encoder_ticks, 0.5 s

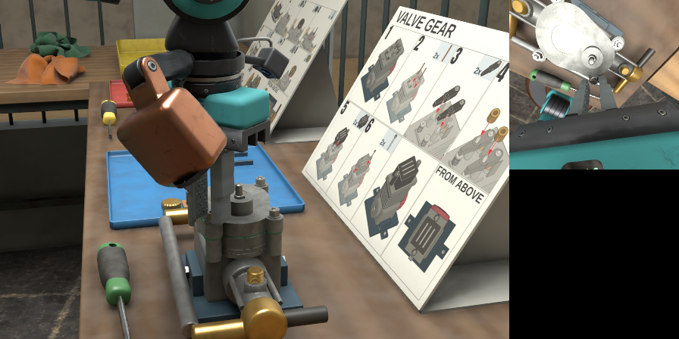R joints 3 -18 119 0 79 132, 467 -20 118, 0 0 -100, 71 -71 0, 17. Camera 395 -604 373, 19 92 -35, 98 -20 0
2081,1843,3399,2048,2951,3552,17

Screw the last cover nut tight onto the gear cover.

2077,1846,3396,2046,2950,2736,17
